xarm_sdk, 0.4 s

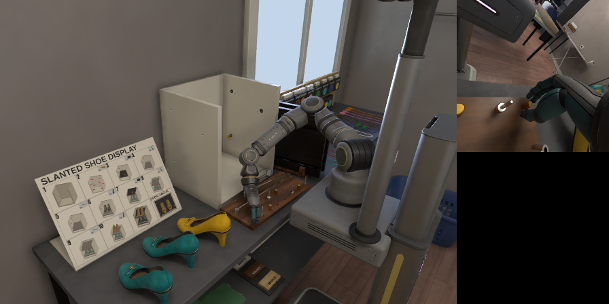R 299 211 39, 0 0 -100, -70 71 0, 22, tips 12 22 105, 20 57 106, 6 57 105. Base. Camera -232 986 773, 58 -68 -45, -76 -65 2
arm.set_servo_cartesian([299.1, 211.4, 39.0, -180.0, -0.2, -135.5])
arm.set_gripper_position(237)
arm.move_thumb(12.2, 21.7, 104.9)
arm.move_index(19.6, 56.7, 105.8)
arm.move_middle(5.8, 56.8, 105.3)
base.move(0.0, 0.0, 0.0)

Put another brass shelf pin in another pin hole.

arm.set_servo_cartesian([299.4, 211.1, 37.7, -180.0, -0.2, -135.5])
arm.set_gripper_position(128)
arm.move_thumb(13.2, 27.7, 104.9)
arm.move_index(19.6, 49.7, 105.8)
arm.move_middle(5.8, 51.8, 105.3)
base.move(0.0, -0.1, 0.0)
